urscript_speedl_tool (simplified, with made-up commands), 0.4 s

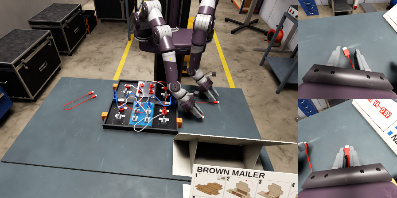R 286 785 700, 68 66 -31, -39 -3 -92, 17. L 413 796 851, 64 63 -44, -56 -1 -83, 44. Base. Camera 837, 0 69 72, 100 0 0

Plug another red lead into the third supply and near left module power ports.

right: speedl(in_tool([0.000, 0.000, 0.000, 0.00, 0.00, 0.00]), a=5)
right: rq_move(255)
left: speedl(in_tool([-0.001, 0.003, 0.014, 0.40, 0.00, -0.34]), a=5)
left: rq_move(136)
set_base([0.000, 0.000, 0.000])
